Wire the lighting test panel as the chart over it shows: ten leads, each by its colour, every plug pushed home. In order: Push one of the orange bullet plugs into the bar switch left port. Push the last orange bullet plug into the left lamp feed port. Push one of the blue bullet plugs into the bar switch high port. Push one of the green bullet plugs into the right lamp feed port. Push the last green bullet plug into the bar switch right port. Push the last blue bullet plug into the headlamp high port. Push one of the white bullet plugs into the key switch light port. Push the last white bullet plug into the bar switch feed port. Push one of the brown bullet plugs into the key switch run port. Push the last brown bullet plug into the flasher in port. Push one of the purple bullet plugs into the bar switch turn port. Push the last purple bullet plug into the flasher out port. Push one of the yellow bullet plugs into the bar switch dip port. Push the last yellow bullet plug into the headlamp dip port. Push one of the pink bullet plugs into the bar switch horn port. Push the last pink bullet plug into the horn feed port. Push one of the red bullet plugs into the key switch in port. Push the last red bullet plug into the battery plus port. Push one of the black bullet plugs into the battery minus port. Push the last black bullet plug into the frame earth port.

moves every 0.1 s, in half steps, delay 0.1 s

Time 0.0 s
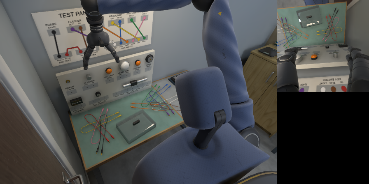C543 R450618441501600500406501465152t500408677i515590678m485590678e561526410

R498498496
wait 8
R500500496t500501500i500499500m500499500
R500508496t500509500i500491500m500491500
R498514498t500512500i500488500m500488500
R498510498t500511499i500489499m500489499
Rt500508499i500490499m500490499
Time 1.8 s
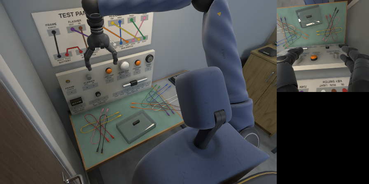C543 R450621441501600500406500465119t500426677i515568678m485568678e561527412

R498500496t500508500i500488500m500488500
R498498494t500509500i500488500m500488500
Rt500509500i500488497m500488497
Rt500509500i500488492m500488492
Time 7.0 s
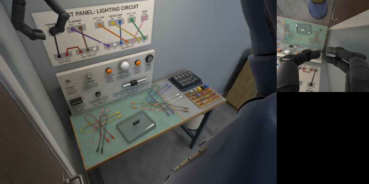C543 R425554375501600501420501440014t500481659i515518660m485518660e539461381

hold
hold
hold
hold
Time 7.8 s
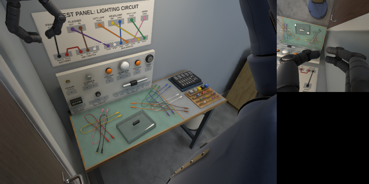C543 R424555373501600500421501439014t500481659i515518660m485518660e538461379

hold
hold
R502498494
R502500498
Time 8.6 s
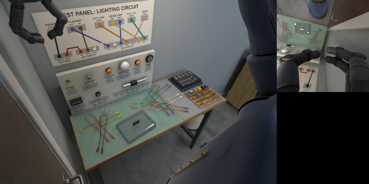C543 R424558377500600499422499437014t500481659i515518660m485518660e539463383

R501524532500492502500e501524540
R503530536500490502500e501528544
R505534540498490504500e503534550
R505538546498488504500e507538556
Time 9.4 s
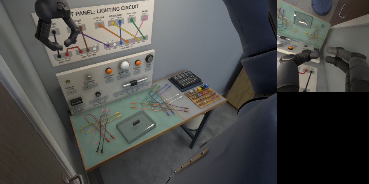C543 R426575397496600496434494425014t500481659i515518660m485518660e542475402

R516568562500484504500e516560570
R520572562500486504500e518566570
R524578561500486504500e522570567
R526584563500484504500e524574567
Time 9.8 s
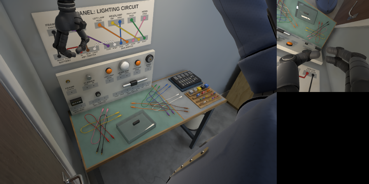C543 R430591412494600494443492418014t500481659i515518660m485518660e546488417

R530588563502484504500e526578565
R534592561502486504500e530580563
R538594559502484504500e532582561
R544596559502484502500e536586559
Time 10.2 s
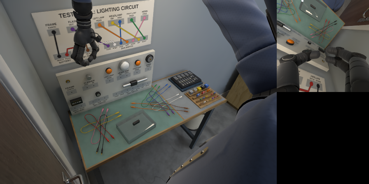C543 R438612427491599494454490412014t500481659i515518660m485518660e553505432

R547598555504486502500e537586553
R549600553504486502500e539586549
R553600549504486500500e541586545
R557600545504486500500e541582539
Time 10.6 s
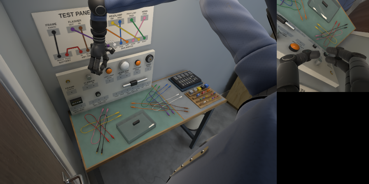C543 R450638441491599494467492406014t500481659i515518660m485518660e565527446

R559600538504486500500e545582535
R563596536504486498500e545580531
R565592532504488498500e545578527
R563588528504488498500e547572523
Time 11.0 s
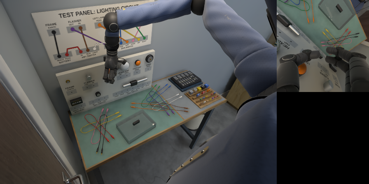C543 R462657449493600495476493403014t500481659i515518660m485518660e573540452

R565586524504488498500e547570519
R563578520504488498500e544564515
R560572516504490496500e544560513
R558568512504490496500e538556509
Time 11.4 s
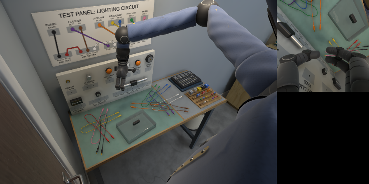C543 R477677455495600497485496401014t500481659i515518660m485518660e584555456

R556562509504490496500e538552507
R552554509504492496500e534544505
R546546507504494498500e532536503
R542542505502494498500e528536501
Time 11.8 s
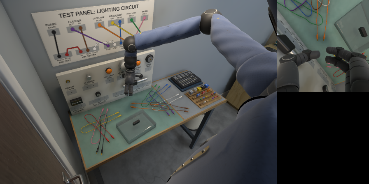C543 R489690457498600499492498400014t500481659i515518660m485518660e592565457

R536532503502494496500e520528501
R530526499502496496500
R522520499502496498500
R514510500
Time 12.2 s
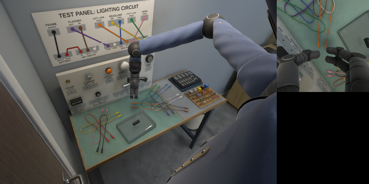C543 R498699459500600500496500400014t500481659i515518660m485518660e598571458

R508504498
hold
hold
hold
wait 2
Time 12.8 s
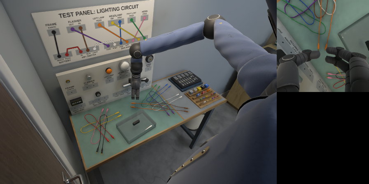C543 R499700459500600500496500400014t500481659i515518660m485518660e599572458

R500496496
hold
R498496496
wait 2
R500512502498504502500
R500530510494510504500
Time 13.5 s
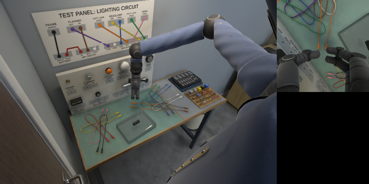C543 R498701459499600499495499400014t500481659i515518660m485518660e599573458

R500556518488514506500
R499572524486518508500
R501572520488516506500
R500560512494512506500
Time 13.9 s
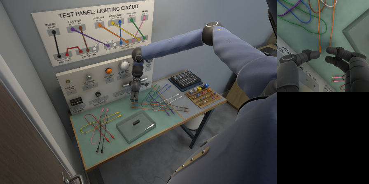C543 R498715464495599490484489402014t500481659i515518660m485518660e600584457

R500540502498506504500
R500520498
hold
R500498498
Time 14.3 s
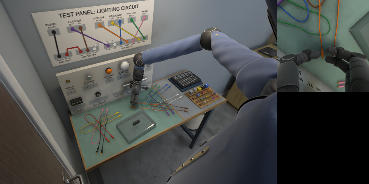C543 R498722464493599489481488403014t500481659i515518660m485518660e601588457

hold
hold
R500506496
R498516494500502500500
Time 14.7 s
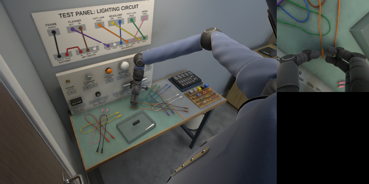C543 R498722464493599489481488403014t500481659i515518660m485518660e601588457

R498520494
R500518496
R500516498
R500510498
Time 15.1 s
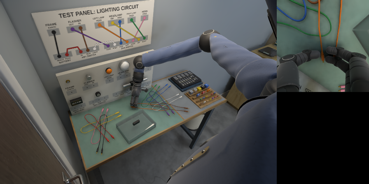C543 R498727464493599489480488403014t500482658i515518660m485518660e600591456

R500506496
R500506496
Rt500503502i500495500m500495500
hold
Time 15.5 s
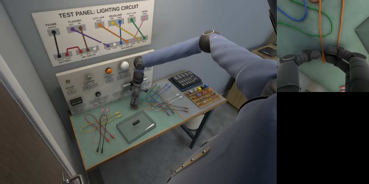C543 R498728464492599489480488403013t500482657i515518660m485518660e600591456

R498506494i500495500m500495500
Rt500502502i500495500m500495500
Rt500497502i500495501m500499500
hold
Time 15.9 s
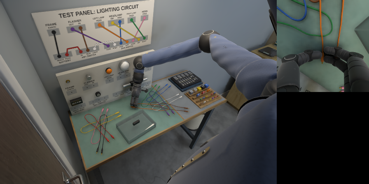C543 R498728464493599490480488403003t500486657i515511660m485513661e599591456

Rt500498501i500501500m500499499
Rt500508497i500494497m500491496
Rt500517491i500487492m500484491
Rt500522486i500482489m500479487
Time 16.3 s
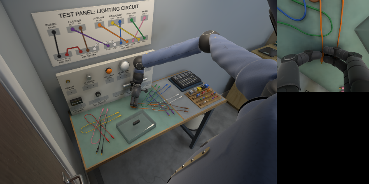C543 R498728464493599489480488403000t500487656i515507658m485510659e599592456

R500504494t500522486i500484490
Rt500522485i500485490m500480488
Ri500485490m500479488
Rt500521486m500480489
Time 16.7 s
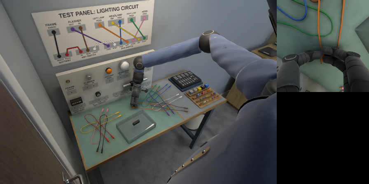C543 R498728464492599490480488403000t500488656i515505657m485510658e599591456

Rt500519487i500486491m500481490
Rt500518488i500487492m500482491
Rt500517490i500489493m500483492
R500502494t500515491i500490494m500485493
R500496494t500513493i500492495m500487494
R500482496502502500500t500511494i500493496m500488495e506490500
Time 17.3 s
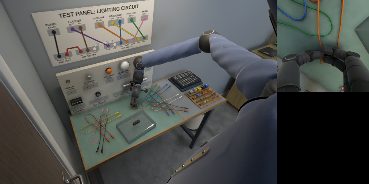C543 R498728464492599489480488403000t500488657i515505658m485510659e599591456

R502458498504506502500t500509495i500494497m500490496e518480502
R504438504512516506500t500507496i500496498m500492497e534472503
R510436512526530507500t500508496
R512444518538544509500i500495497m500491496
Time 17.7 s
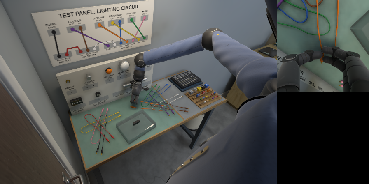C543 R498720465490599495475492404000t500487658i515506659m485510660e604587457

R515464522544556507500t500509495
R513484524546562503500i500494496m500490495
R507496526546562499500t500510494e422510502
R499502528538550497500i500493496m500489495
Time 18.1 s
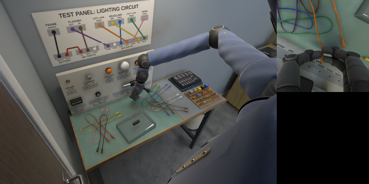C543 R502712472493593535434522428000t500487658i515506659m485510660e603585457

R491508530526532495500t500511494
R493514526516518496500t500511493m500488494
R492510518508508498500t500512493i500492495
R494506510t500513492
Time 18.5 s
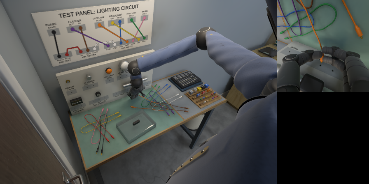C543 R501714479503586550421533448000t500487658i515506659m485510661e593588457

Ri500491495m500487493
Ri500492495m500488493
Rt500512493
hold
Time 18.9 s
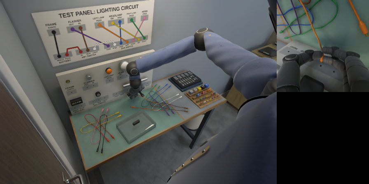C543 R500715480504586551421534449000t500488658i515506659m485510661e591589456

hold
R494492504
R490486510
R490490510
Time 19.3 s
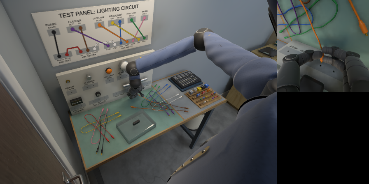C543 R500714481504586551421534449000t500488659i515506659m485510661e590588456

R494496506
R496500504
R496500504
R496498504
